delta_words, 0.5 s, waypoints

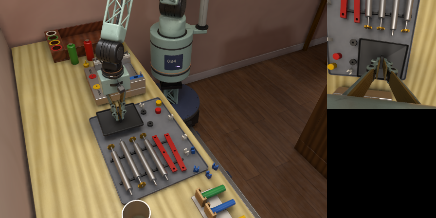R -205 908 933, 0 100 -1, -92 -1 -38, 11. Base. Camera 980, 0 68 73, 100 0 0

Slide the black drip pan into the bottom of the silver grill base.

R left 5 up 110 away 36 tipaway 0 close 11 B500500500
